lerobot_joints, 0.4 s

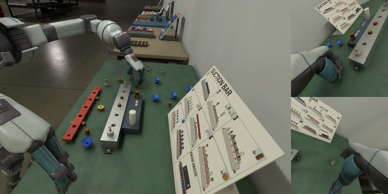R joints 138 59 -83 103 72 -80 48, 809 -312 180, 0 0 -100, 100 -7 0, 119, tips 21 -14 152, 30 130 154, 6 130 155. L joints 145 73 -109 111 78 -53 28, 747 375 29, 0 1 -100, -97 26 0, 6, tips 22 -45 153, 34 -71 155, 9 -70 154. Torso joints 271. Base. Camera 1069 -444 497, -25 80 -54, 94 33 5
{"right_j1.pos": 137.9, "right_j2.pos": 59.2, "right_j3.pos": -83.4, "right_j4.pos": 103.3, "right_j5.pos": 72.0, "right_j6.pos": -79.8, "right_j7.pos": 48.2, "right_grip.pos": 100, "right_thumb_x.pos": 21.3, "right_thumb_y.pos": -13.6, "right_thumb_z.pos": 151.9, "right_index_x.pos": 29.9, "right_index_y.pos": 129.6, "right_index_z.pos": 153.6, "right_middle_x.pos": 5.8, "right_middle_y.pos": 130.3, "right_middle_z.pos": 154.5, "left_j1.pos": 145.1, "left_j2.pos": 73.2, "left_j3.pos": -109.0, "left_j4.pos": 111.2, "left_j5.pos": 77.7, "left_j6.pos": -53.5, "left_j7.pos": 27.8, "left_grip.pos": 5, "left_thumb_x.pos": 21.7, "left_thumb_y.pos": -44.6, "left_thumb_z.pos": 152.9, "left_index_x.pos": 33.7, "left_index_y.pos": -71.3, "left_index_z.pos": 154.8, "left_middle_x.pos": 9.5, "left_middle_y.pos": -70.2, "left_middle_z.pos": 154.4, "t1.pos": 271.5, "forward.pos": 0.0, "left.pos": 0.0, "turn_left.pos": 0.0}

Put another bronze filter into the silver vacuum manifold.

{"right_j1.pos": 137.9, "right_j2.pos": 59.3, "right_j3.pos": -83.4, "right_j4.pos": 103.4, "right_j5.pos": 72.0, "right_j6.pos": -79.8, "right_j7.pos": 48.2, "right_grip.pos": 100, "right_thumb_x.pos": 21.2, "right_thumb_y.pos": -13.5, "right_thumb_z.pos": 151.9, "right_index_x.pos": 30.0, "right_index_y.pos": 129.5, "right_index_z.pos": 153.6, "right_middle_x.pos": 5.7, "right_middle_y.pos": 130.2, "right_middle_z.pos": 154.5, "left_j1.pos": 146.5, "left_j2.pos": 73.0, "left_j3.pos": -107.0, "left_j4.pos": 111.2, "left_j5.pos": 79.6, "left_j6.pos": -56.4, "left_j7.pos": 27.3, "left_grip.pos": 0, "left_thumb_x.pos": 21.7, "left_thumb_y.pos": -51.6, "left_thumb_z.pos": 150.9, "left_index_x.pos": 32.8, "left_index_y.pos": -67.3, "left_index_z.pos": 153.6, "left_middle_x.pos": 9.1, "left_middle_y.pos": -65.9, "left_middle_z.pos": 152.6, "t1.pos": 271.5, "forward.pos": -0.1, "left.pos": 0.0, "turn_left.pos": 0.0}
